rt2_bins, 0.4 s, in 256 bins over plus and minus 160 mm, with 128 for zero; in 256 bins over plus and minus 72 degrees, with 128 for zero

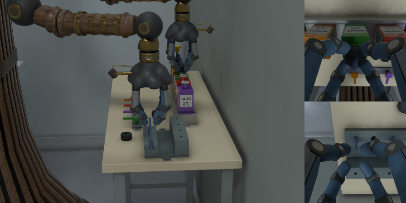R 500 -397 125, 0 0 -100, 71 70 0, 30, tips 0 -24 179, 25 0 179, 0 25 179, -25 0 179. L 639 42 163, -1 0 -100, 71 -71 -1, 30, tips 0 24 178, 25 0 178, 0 -25 179, -25 0 178. Base. Camera 458 -1734 656, 3 94 -34, 100 -4 -1

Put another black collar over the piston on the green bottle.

0 128 128 128 128 128 128 216 128 128 128 128 128 128 128 128 128 128 128 128 127 129 126 128 127 101 235 128 128 128 128 129 128 128 128 128 128 128 128 128 128 128
